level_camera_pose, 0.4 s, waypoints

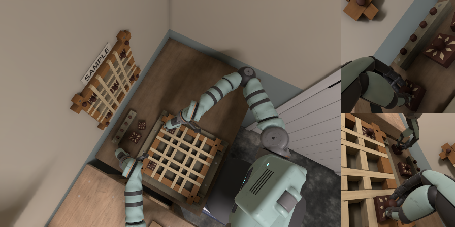R 9 1028 225, -4 100 -1, -97 -4 -23, 11, tips 12 26 105, 18 51 106, 3 49 106. L -222 1055 99, -4 100 2, 78 4 -62, 12, tips 13 -27 105, 18 -52 106, 3 -50 106. Base. Camera 1091, 0 96 28, 100 0 0
R502757306496600499403496477011t500500500i500500500m500500500 L444764275496600502578504438012t500500500i500500500m500500500 B500500500

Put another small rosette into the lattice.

R502758306496600499403496476000t500503499i500497499 L444764275496600502578504438000t500496499i500504499m500502499
